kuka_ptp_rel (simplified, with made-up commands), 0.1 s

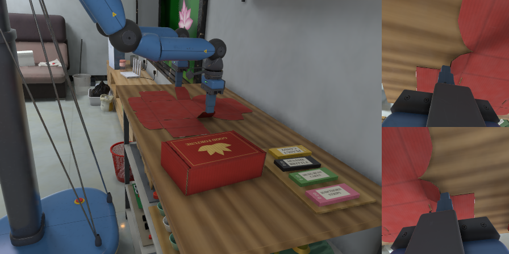R joints -5 25 64 0 -90 3, 584 -175 61, 0 -1 -100, 3 -100 1, 0. L joints -4 24 67 0 -91 5, 575 183 60, 0 1 -100, 2 -100 -1, 0. Torso joints 751. Base. Camera 129 -1119 431, 35 85 -39, 94 -35 7

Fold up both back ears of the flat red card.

R: PTP_REL {A1 0.83, A2 0.21, A3 -2.70, A4 0.00, A5 2.52, A6 -0.83}
R: GRIP(1.4)
L: PTP_REL {A1 0.75, A2 0.19, A3 -2.55, A4 0.00, A5 2.37, A6 -0.75}
